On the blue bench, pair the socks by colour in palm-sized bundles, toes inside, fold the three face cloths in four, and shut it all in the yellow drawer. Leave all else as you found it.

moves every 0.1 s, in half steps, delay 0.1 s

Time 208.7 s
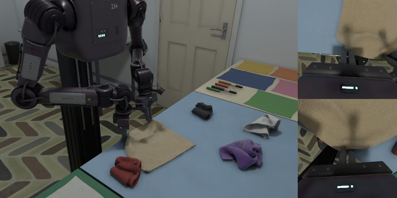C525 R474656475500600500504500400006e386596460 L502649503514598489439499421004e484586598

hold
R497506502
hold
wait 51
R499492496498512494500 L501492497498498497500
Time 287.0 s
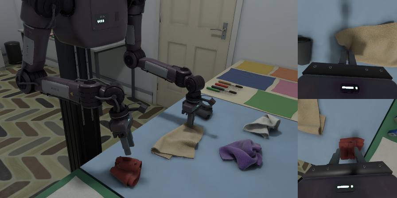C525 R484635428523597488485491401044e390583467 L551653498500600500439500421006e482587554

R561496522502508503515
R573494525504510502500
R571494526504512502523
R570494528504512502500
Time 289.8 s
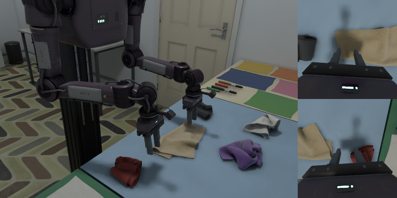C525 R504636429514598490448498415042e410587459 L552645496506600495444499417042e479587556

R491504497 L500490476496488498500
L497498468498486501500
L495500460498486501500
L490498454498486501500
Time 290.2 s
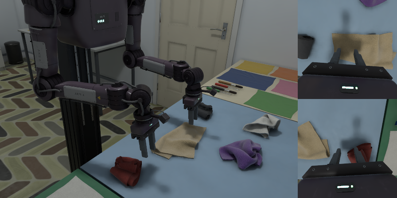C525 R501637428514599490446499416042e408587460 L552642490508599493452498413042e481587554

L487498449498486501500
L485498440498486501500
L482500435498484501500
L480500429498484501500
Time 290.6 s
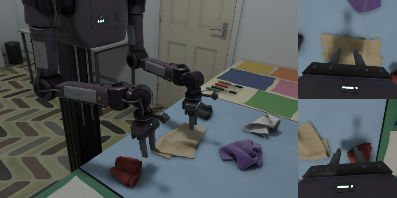C525 R501637428514599490446499416042e408587460 L550642478508599493461497408042e486587550

L479502423498486501500
L477502416497486499500
L476502415497486499500
L481500433498490501500
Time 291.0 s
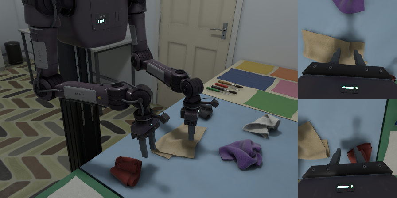C525 R501637428514599490446499416042e408587460 L546643460508599493473496404042e492585540

L491498470500496500500
L497498495
hold
hold
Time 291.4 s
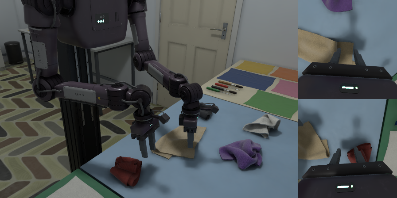C525 R501637427514599490446499416042e408587460 L544643451508599494477496403042e495583534

hold
L503524501503500505500
L506546498507500510500
L505546497507500510500
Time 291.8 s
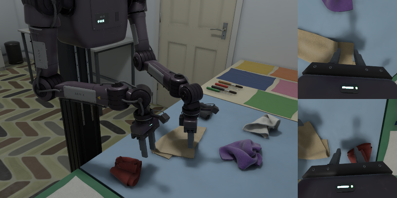C525 R501637428514599490446499416042e408587460 L544645451507600495477496403042e495583532

L503534498506500508500
R498498501 L501526502505500507500
L498518501
L498512501
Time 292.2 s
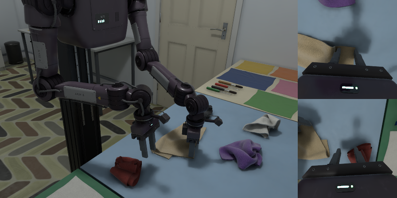C525 R501637427514599490446499416042e408587460 L545654450500600500477500403042e497580526

L499508503
hold
hold
hold
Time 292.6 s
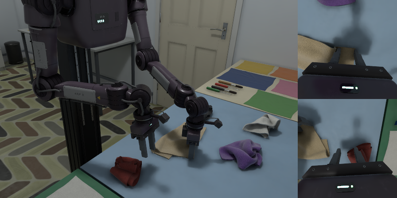C525 R501637428514599490446499416042e408587460 L545656450500600500477500403042e498579525

L498504504500500500492
L499504506500500500490
hold
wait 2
L499504506500500500497
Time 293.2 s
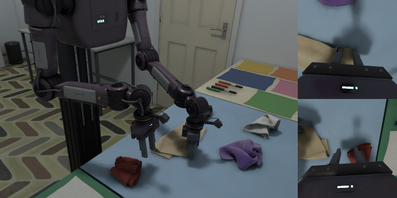C525 R501637427514599490446499416042e408587460 L545656450500600500477500403032e498579525

hold
L499504506500500500495
hold
L499504506
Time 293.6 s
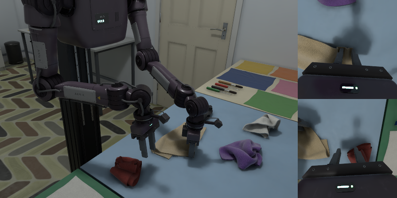C525 R501637427514599490446499416042e408587460 L545656451500600500477500403025e498580525

L499504506500498500494
L500504507
L500504507500500500495
hold
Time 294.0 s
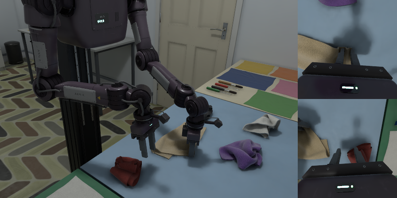C525 R501637427514599490446499416042e408587460 L545656451500600500478500402015e498580525

hold
L500504507500500500495
hold
L498506508500500500497
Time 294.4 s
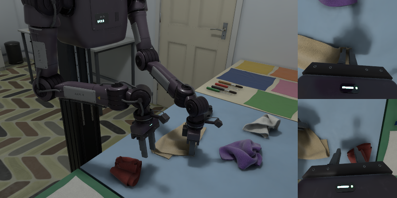C525 R501637427514599490446499416042e408587460 L545656451500600500478500403009e498580526

hold
L498504508500500500503
L498504508500500500495
hold
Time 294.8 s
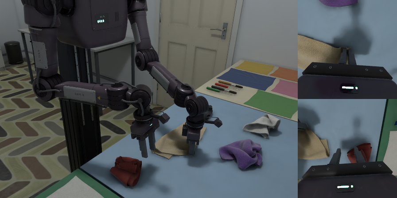C525 R501637427514599490446499416042e408587460 L545656451500600499477499403005e497580526

L500506507
hold
hold
hold
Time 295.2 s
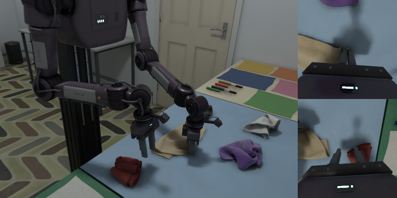C525 R501637427514599490446499416042e408587460 L546656452500600499477499403004e497580527

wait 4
L495474511498492497500
L487444516494484495500
L481432518492482491500
L479434519492482491500
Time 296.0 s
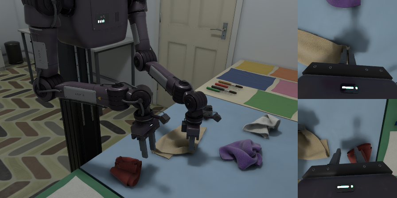C525 R502637427514599490446499416042e408587460 L545650453502600497483497401004e494582531

L477440520493482493500
L476450521493482493500
L474460522493482493500
L474470525493482493500
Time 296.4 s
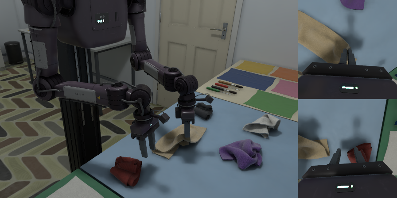C525 R501637428514599490446499416042e408587460 L540637457510599491496492400004e490585541

L469478529491478494500
L464484532491474497500
L459488535489474498500
L454490539489472498500
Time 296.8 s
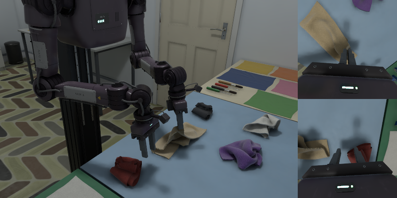C525 R501637427514599490446499416042e408587460 L533632463516598487512485402004e489587553

L451490541489472498500
L452492543491472497500
L452494543491472497500
L453498542489472498500
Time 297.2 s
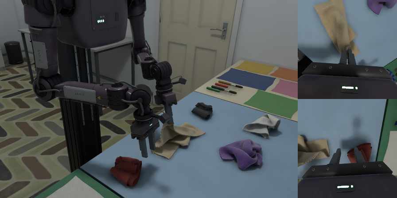C525 R501637428514599490446499416042e408587460 L522630472521596483532476408004e490585568

L453504542491472501500
L453512542493472505500e522480543
L454520539492472506500e513484537
L454528539492472506500e503488529
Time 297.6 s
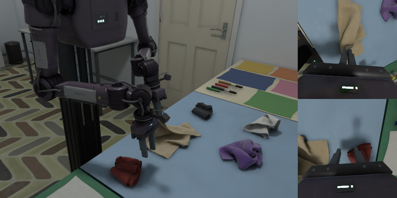C525 R501637428514599490446499416042e408587460 L512631481525595481551471419004e498580579

L452536540493470507500
L457538539495472506500
L473524524497484502500
L491508508498494501500
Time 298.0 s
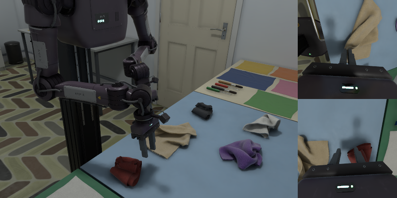C525 R501637428514599490446499416042e408587460 L502638490524595481568469433004e497578585

hold
hold
L497498499
hold
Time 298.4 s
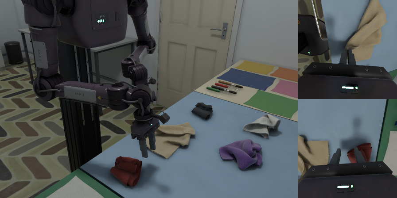C525 R501637427514599490446499416042e408587460 L501640491524595481570469435004e496578586

hold
hold
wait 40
R525504529502504503500
R550512555505506507500
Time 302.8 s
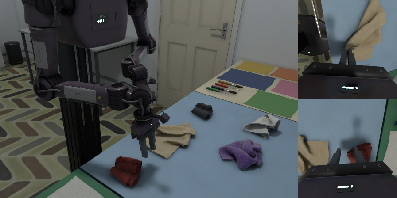C525 R502637428513599490446499416042e408587460 L501640491524595481570469435004e496578586

R557516558506506508500
R549520551508506509500
R542524547508506509500
R534526542507506507500
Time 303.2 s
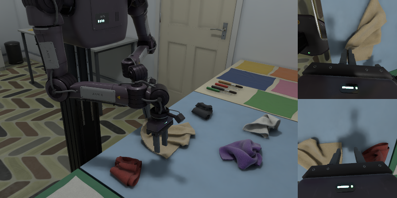C525 R514642441506600495442499419042e420586458 L501640491524595481570469435004e496578586

R526528535507504507500
R521532527507504507500
R516538520
R510542515
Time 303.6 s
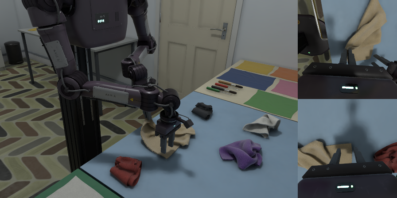C525 R520649448500600500439500421042e430585460 L501640491524595481570469435004e496578586

R503534508
R499522503
R498514501
R497510499
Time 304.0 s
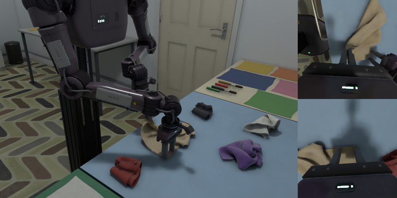C525 R521656449500600500439500421042e433584459 L501640491524595481570469435004e496578586

R497506499
hold
hold
R497506499500500500492
R498506501
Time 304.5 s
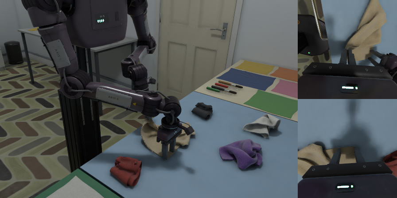C525 R521656449500600500439500421042e433584459 L501640491524595481570469435004e496578586

hold
hold
hold
hold
R496506501501500502496
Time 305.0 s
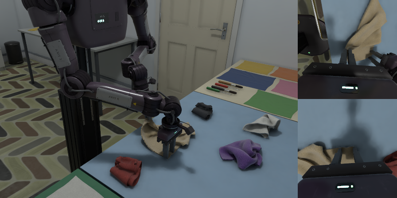C525 R522656450501600500439500421034e433584459 L501640491524595481570469435004e496578586

hold
R496506501498500501494
R497506502
hold
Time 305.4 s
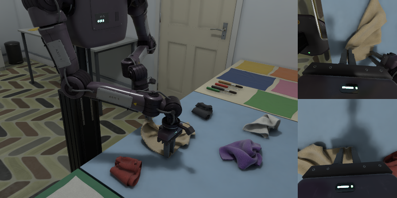C525 R522656450500600500439500421024e434584459 L501640491524595481570469435004e496578586

hold
R497506502500500500495
hold
R497506502500500500494
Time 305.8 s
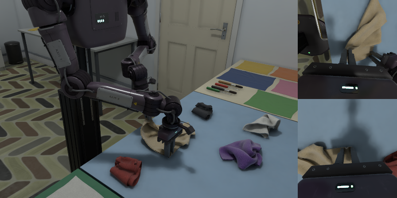C525 R522656450500600500439500421019e434584459 L501640491524595481570469435004e496578586

hold
hold
hold
R496506501501500502496
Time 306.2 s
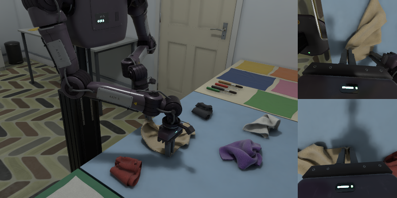C525 R522656450501600500439500421013e434584459 L501640491524595481570469435004e496578586

R497506502
R497506502500500500496
hold
hold
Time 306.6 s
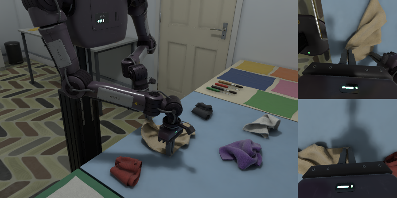C525 R523656451500600500439500421005e434584459 L501640491524595481570469435004e496578586

hold
R497506502
R497506502501500502490
hold
R498506504500500500500
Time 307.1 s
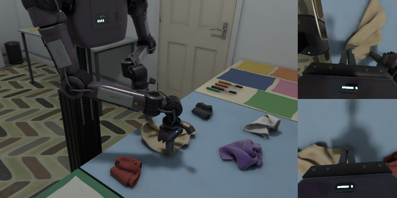C525 R522656450500600500439500421004e434584459 L501640491524595481570469435004e496578586

hold
hold
R492490491499512496500 L518494498499498498500
R487474477499526491500 L538488496
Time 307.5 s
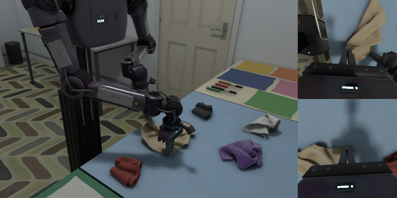C525 R522656450500600500439500421004e434584459 L501640491524595481570469435004e496578586

R482464466497532492500 L544484494497498499500
R480452456493532493500 L542480494497496499500
R480440446491532494500 L538478491
R481444457494530492500 L537478487499498498500
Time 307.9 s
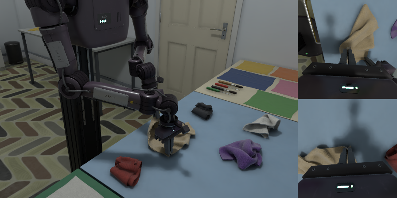C525 R521652447507600499424504435003e428586461 L512637490525595480571468437004e490579587

R489460469497530492500 L544480490499496498500
R496460476495530493500 L547478494499496498500
R499460477495532493500 L545478496497496499500
R498458479496530491500 L543474492
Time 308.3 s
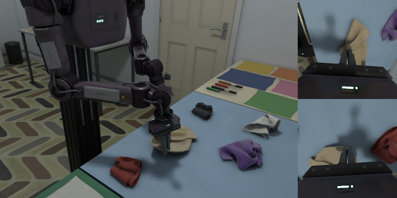C525 R518641438512599493411508454003e423586459 L521632487526594480571467438004e485580584

R496456481496530491500 L540472487499498498500
R498456479499530491500 L539472483498496497500
R502456482500528490500 L539472483
R504456485501528487500 L540468485497498495500
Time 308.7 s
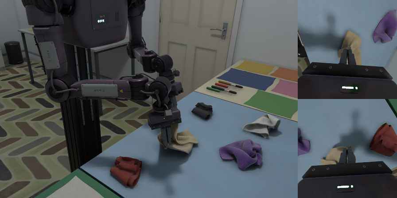C525 R518631434516598488404513476003e421586456 L531626485527594479572466440004e483583578

R505454487501528484500 L539466486494498495500
R507452486503526486500 L539464486495498496500
R506452484501526487500 L538462484495498496500
R508452483501528487500 L539460483497498495500
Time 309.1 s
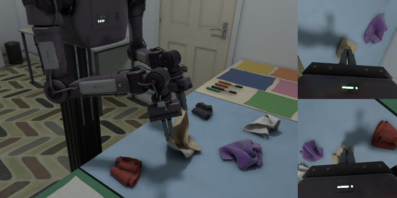C525 R520621430524596485403523496003e420586454 L540619482530593477572462442004e484584573

R509452484503526486500 L539458483497500495500
R510450486503526486500 L539456483495500493500
R510448486501526484500e506496484 L536454482494498495500
R510448483501526484500e509496482 L538450481495498496500
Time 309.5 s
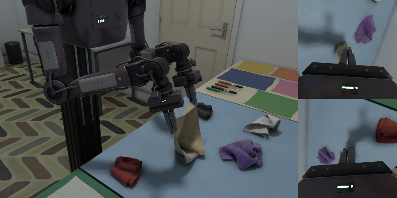C525 R522611427530594482407533516003e421585450 L549610478533591474571458443004e488585566

R510446483503528486500e516494477 L538448481495498496500
R514446485503528486500 L537448480497498495500
R514446485501526487500 L537446480497498495500
R514444485503526486500 L537444480494498495500
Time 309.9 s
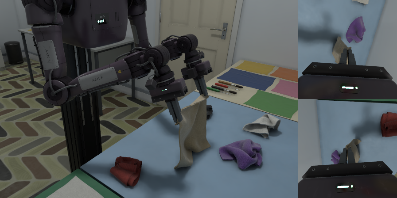C525 R525599423535590476417542536003e424584445 L558599473536589472570454445004e495586558

R514444485503526486500 L536442478
R513448487501524487500 L531446479497500495500
R509466492502516492500 L520466486
hold
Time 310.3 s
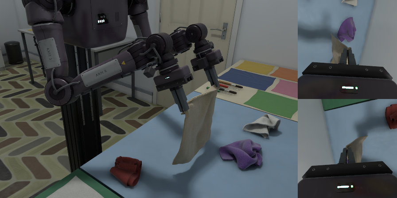C525 R529587420539587470430549551003e428580437 L566587468539587470569451447004e502584550

hold
R497498502499500498500
hold
hold
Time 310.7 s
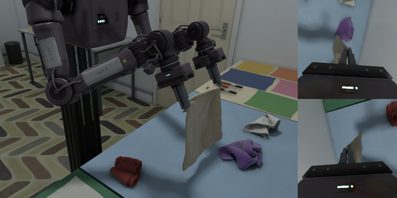C525 R530586419540587470431550553003e429580436 L567586468539587469568450447004e503584549

hold
hold
hold
hold
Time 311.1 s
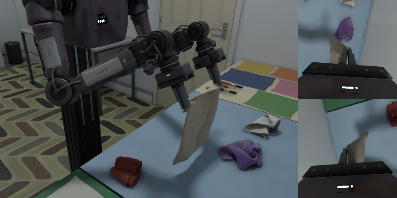C525 R530586419540587470431550553003e429580436 L567586468539587469568450447004e503584549

hold
hold
hold
hold
